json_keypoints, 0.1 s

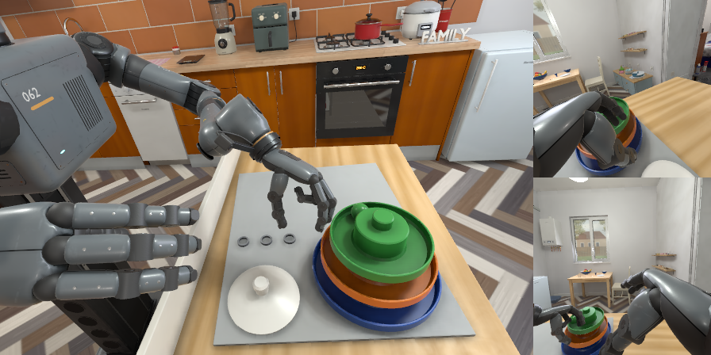R 427 -356 348, 54 54 -64, 84 -37 40, 96, tips 17 -13 122, 29 106 123, 6 107 125, -18 107 121. L 586 -186 178, 0 -48 -88, -96 23 -13, 52, tips 16 -12 123, 27 -81 125, 6 -81 125, -13 -40 67. Camera 565 -531 531, -7 81 -59, 99 1 -10
{"right": {"points": [362.1, -420.9, 425.2, 378.5, -334.3, 325.1, 475.9, -377.3, 371.1], "thumb": [16.8, -12.7, 121.9], "index": [29.1, 106.0, 123.5], "middle": [5.6, 107.0, 124.6], "ring": [-18.0, 106.8, 121.1]}, "left": {"points": [586.2, -128.9, 283.6, 551.6, -177.6, 173.4, 621.1, -194.4, 182.6], "thumb": [16.1, -12.3, 123.3], "index": [26.6, -81.0, 125.1], "middle": [5.6, -80.6, 124.9], "ring": [-13.1, -40.1, 66.7]}}

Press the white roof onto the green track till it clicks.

{"right": {"points": [361.9, -420.4, 425.2, 378.5, -334.0, 325.1, 475.8, -377.2, 371.2]}, "left": {"points": [549.3, -132.2, 252.4, 509.7, -177.1, 142.7, 575.5, -200.5, 151.0], "thumb": [17.0, -12.7, 123.3], "index": [26.1, -80.5, 125.1], "middle": [5.6, -79.6, 124.9], "ring": [-13.2, -40.1, 66.8]}}
